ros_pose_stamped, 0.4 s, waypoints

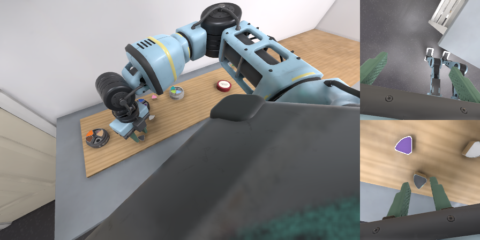R 442 -105 852, -1 0 -100, 21 -98 0, 35. L 360 318 998, -1 0 -100, 0 -100 0, 110. Base. Head -46 54. Camera 181 -52 1252, 41 -42 -81, -72 -70 0
right_pose: {position: {x: 0.4415, y: -0.1045, z: 0.8521}, orientation: {x: 0.994, y: 0.107, z: -0.004, w: 0.000}}
right_gripper: {position: 0.0350}
left_pose: {position: {x: 0.3597, y: 0.3180, z: 0.9982}, orientation: {x: 1.000, y: 0.000, z: -0.003, w: 0.001}}
left_gripper: {position: 0.1100}
base: {forward: 0.0000, left: 0.0000, turn_left: 0.000}
head: {pan: -0.800, tilt: 0.949}

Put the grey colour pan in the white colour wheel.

right_pose: {position: {x: 0.4417, y: -0.1048, z: 0.8368}, orientation: {x: 0.994, y: 0.107, z: -0.003, w: 0.000}}
base: {forward: -0.0002, left: 0.0000, turn_left: 0.000}
